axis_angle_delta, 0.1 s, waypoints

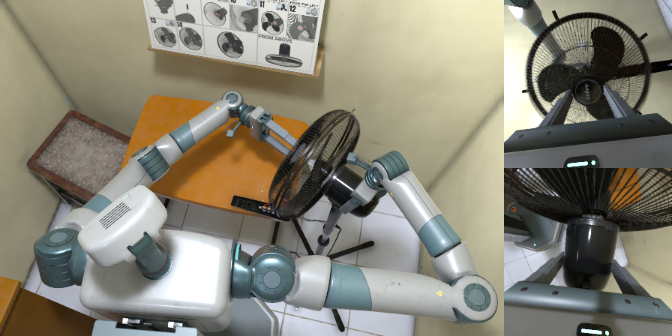R 381 -476 984, 12 15 -98, 81 -58 1, 108. L 517 -288 991, -60 -80 -2, 2 1 -100, 77. Base. Camera -163 -246 2259, 43 6 -90, 8 -100 -3

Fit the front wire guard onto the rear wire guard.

right position: 0.0 0.1 0.0; rotation: 0.97 -0.17 0.19 0.4; gripper: 9.8
left position: -0.1 -0.1 0.0; rotation: 0.86 0.18 0.47 0.6; gripper: 6.7
base: 0.0 0.0 0.0
